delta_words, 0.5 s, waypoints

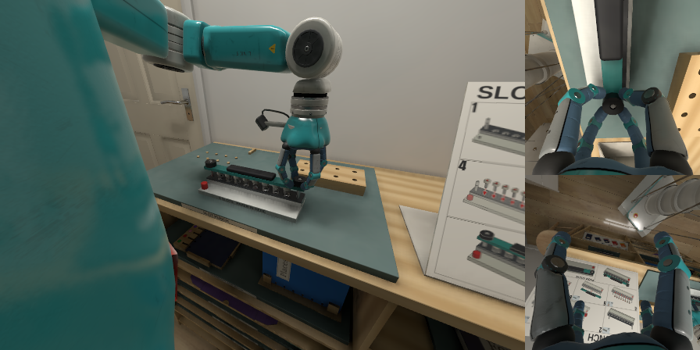R 348 -52 -52, 0 100 0, -57 0 82, 126, tips 0 -73 123, 72 0 123, 0 72 123, -72 0 123. L 76 176 308, 0 100 0, -30 0 95, 24, tips 0 20 123, 21 0 123, 0 -17 122, -19 0 122. Base. Head 55 28. Camera 265, 0 47 88, 100 0 0

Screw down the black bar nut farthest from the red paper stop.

R right 0 L left 1 away 1 tipaway 1 cw 57 close 21t500478487i471501482m500519490r524501488 B500500500 E499500
